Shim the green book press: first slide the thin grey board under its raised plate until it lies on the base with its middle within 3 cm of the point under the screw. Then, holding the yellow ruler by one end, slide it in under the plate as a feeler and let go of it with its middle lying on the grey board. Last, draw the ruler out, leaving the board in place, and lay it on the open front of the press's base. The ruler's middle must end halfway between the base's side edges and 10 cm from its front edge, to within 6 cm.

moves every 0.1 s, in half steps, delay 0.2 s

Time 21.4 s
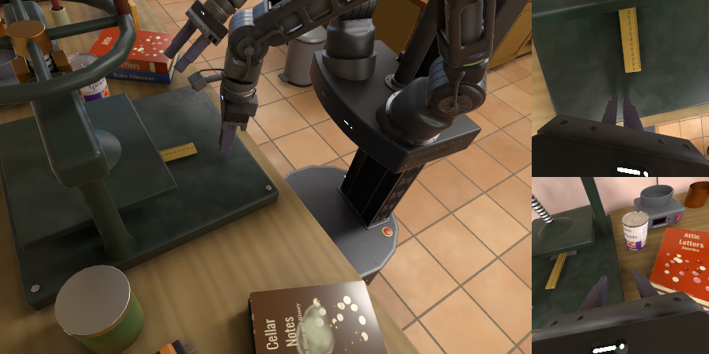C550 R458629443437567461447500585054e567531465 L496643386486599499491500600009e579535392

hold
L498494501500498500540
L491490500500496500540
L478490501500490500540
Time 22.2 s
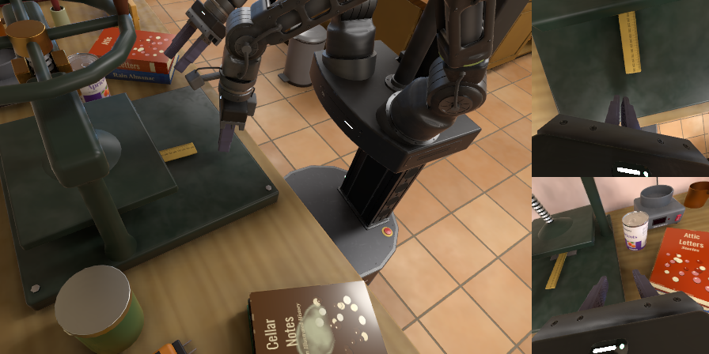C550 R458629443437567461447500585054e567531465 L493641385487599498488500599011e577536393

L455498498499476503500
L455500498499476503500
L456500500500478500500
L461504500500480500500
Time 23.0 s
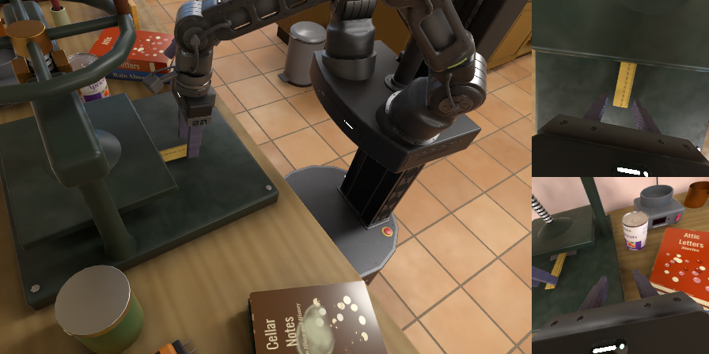C550 R457629443437567461447500585054e567531465 L474643385489599495457500590052e561548399

L502510499
hold
hold
hold
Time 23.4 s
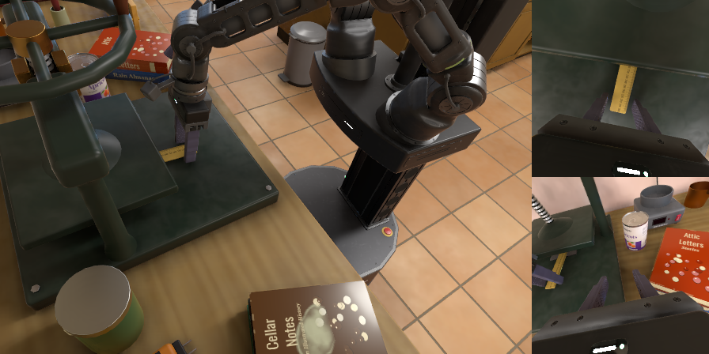C550 R458629443437567461447500585054e567531465 L472646385489599494455501589052e559550399

hold
hold
L501498502
hold
hold
L503498501
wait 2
L502498499500500500460
L502498499500500500460
L503498501500500500460
hold
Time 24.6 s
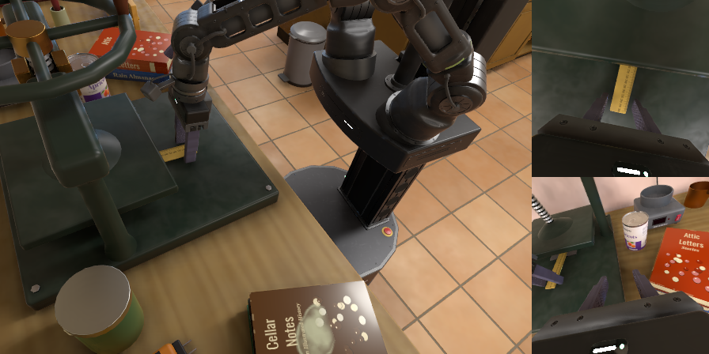C550 R458629443437567461447500585054e567531465 L472646385489599494455501589052e559549399

L503498501500500500460
L502498499501500502466
hold
L501498502500500500500
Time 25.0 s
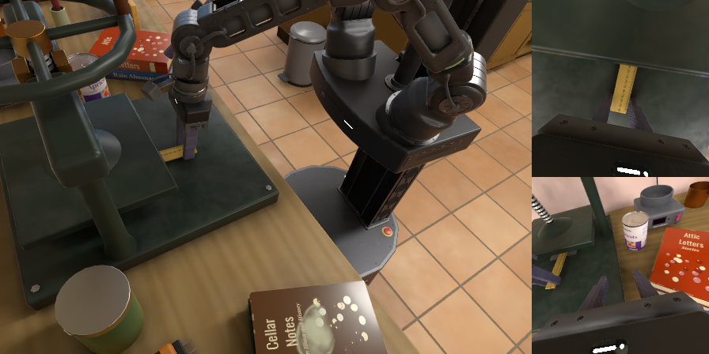C550 R458629443437567461447500585054e567531465 L473646385489599494455500589033e559549399

L501496502
L503494501
L509490500500502500500
L517486503500506500500
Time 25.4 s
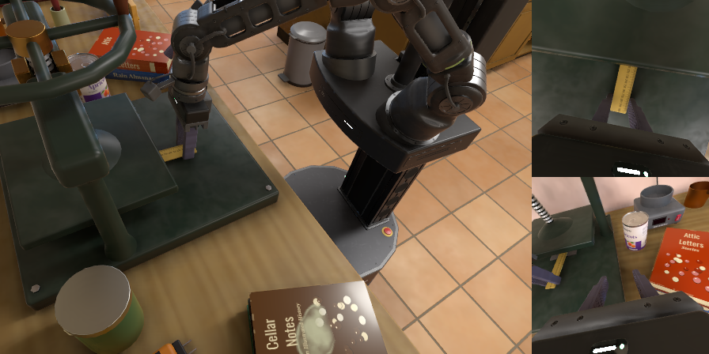C550 R458629443437567461447500585054e567531465 L472646385489599494455500589033e559549399

L534484507500512500500
L560488510500520500500
L575492510500526500500
L578496506500532500500
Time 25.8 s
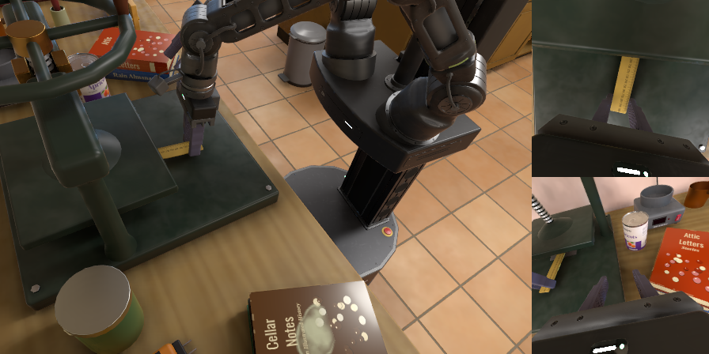C550 R457629443437567461447500585054e567531465 L478644386488599495461500592033e563546398

L572498498499536498500
L562498491501536497500
L551498487501536497500
L543500487500536500500
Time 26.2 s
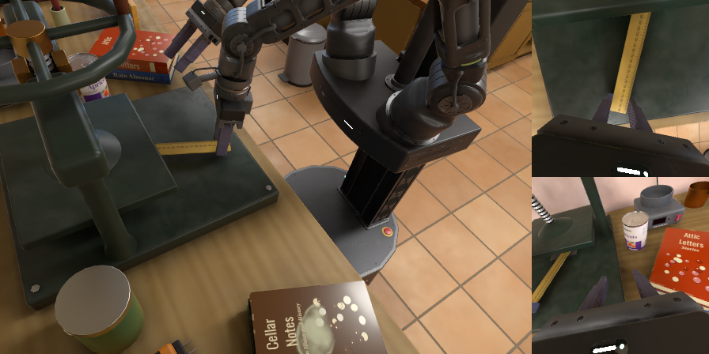C550 R458629443437567461447500585054e567531465 L494643387487599498486500599033e576536394

L536500483500536500500
L531498481500536500500
L525500478500536500500
L517502479500536500500
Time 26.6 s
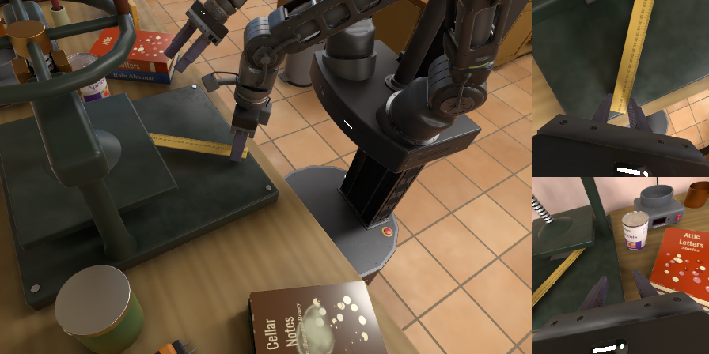C550 R458629443437567461447500585054e567531465 L502643383487599502514500599033e584533388

L509502476500536500500
L502502475500536500500
L499504474500534500500
L497504475500532500500
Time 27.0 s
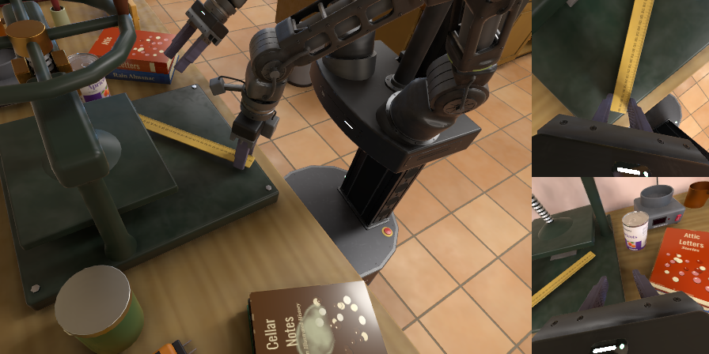C550 R458629443437567461447500585054e567531465 L505644378488599505541500591033e587534383

L498506481500526500500
L499510489498518501500
L499510494498510501500
L500506500
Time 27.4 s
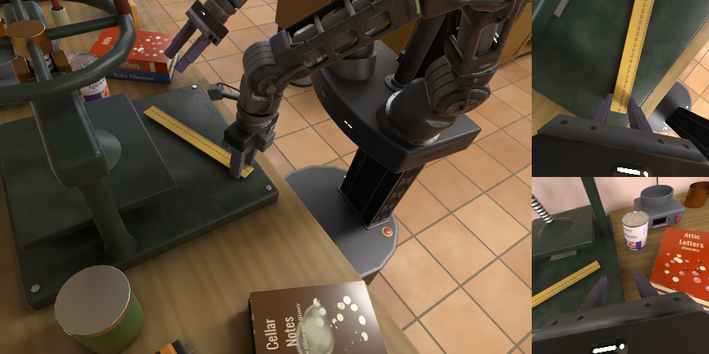C550 R458629443437567461447500585054e567531465 L505645373490599508560499580033e585536379

L501504502
hold
hold
L503500501500500500527
hold
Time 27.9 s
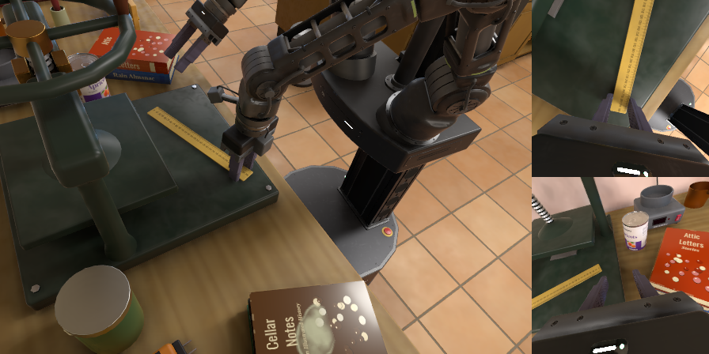C550 R458629443437567461447500585054e567531465 L504647373490599508562500578033e584537379

hold
hold
hold
hold
hold
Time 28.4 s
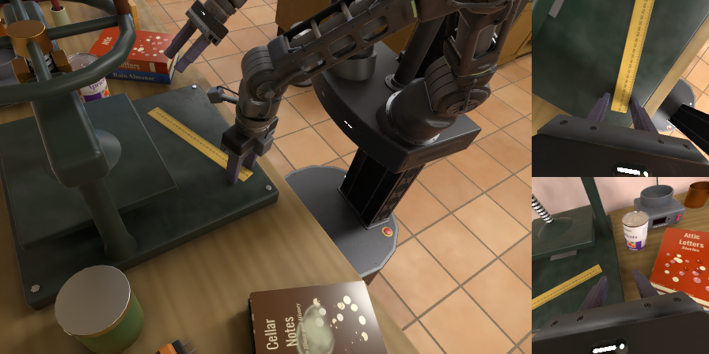C550 R458629443437567461447500585054e567531465 L504647372490599508562500578050e584537379

hold
L504494500501500502500
L511484499503500503500
L520464500505500506500
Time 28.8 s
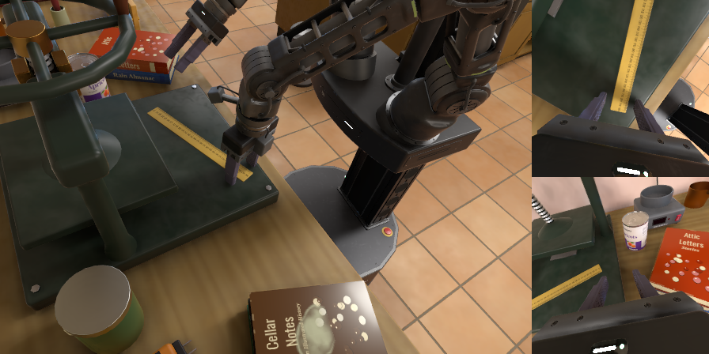C550 R458629443437567461447500585054e567531465 L505647373490599508562500578060e584537379

L533442500508500512500
L541428499510500513500
L543424498512500512500
L536436497509500511500
